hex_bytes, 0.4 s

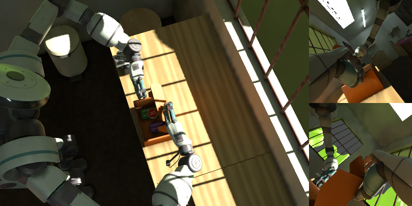R 28 1648 643, -11 37 92, -31 -89 32, 80, tips 21 8 153, 30 108 155, 6 109 154. L -124 1785 796, 21 65 -73, -16 76 63, 0, tips 20 -47 152, 31 -60 154, 5 -69 156. Base. Camera 2644, -3 92 39, 100 3 0

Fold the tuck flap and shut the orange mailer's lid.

9097E17E37EC8524607F68058A48007FF79B8008007B3800800800800800800800FEB800800800800800800800800800800800800
